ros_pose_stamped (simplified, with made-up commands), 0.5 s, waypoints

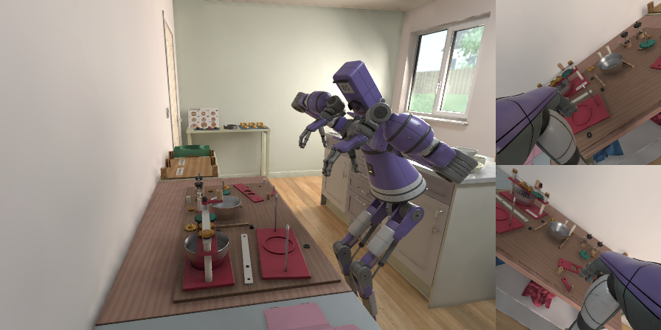R 355 -17 269, 0 0 -100, 100 0 0, 96, tips 15 -12 123, 21 106 124, 4 106 125, -13 107 122. L 422 378 263, 0 0 -100, -100 0 0, 96, tips 15 12 123, 21 -106 124, 4 -106 125, -13 -107 122. Base. Camera 898 1215 542, -16 -95 -28, -99 17 0
right_pose: {position: {x: 0.3548, y: -0.0172, z: 0.2693}, orientation: {x: -0.707, y: -0.707, z: 0.000, w: 0.000}}
right_gripper: {position: 0.0960}
right_thumb: {thumb_x: 0.0149, thumb_y: -0.0120, thumb_z: 0.1231}
right_index: {index_x: 0.0211, index_y: 0.1056, index_z: 0.1243}
right_middle: {middle_x: 0.0039, middle_y: 0.1063, middle_z: 0.1253}
right_ring: {ring_x: -0.0126, ring_y: 0.1067, ring_z: 0.1216}
left_pose: {position: {x: 0.4219, y: 0.3783, z: 0.2627}, orientation: {x: 0.707, y: -0.707, z: 0.000, w: 0.000}}
left_gripper: {position: 0.0960}
left_thumb: {thumb_x: 0.0150, thumb_y: 0.0120, thumb_z: 0.1231}
left_index: {index_x: 0.0211, index_y: -0.1057, index_z: 0.1242}
left_middle: {middle_x: 0.0040, middle_y: -0.1062, middle_z: 0.1253}
left_ring: {ring_x: -0.0126, ring_y: -0.1069, ring_z: 0.1215}
base: {forward: 0.0000, left: 0.0000, turn_left: 0.000}

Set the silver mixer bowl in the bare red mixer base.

left_pose: {position: {x: 0.4662, y: 0.4220, z: 0.2707}, orientation: {x: 0.780, y: -0.625, z: -0.001, w: 0.004}}
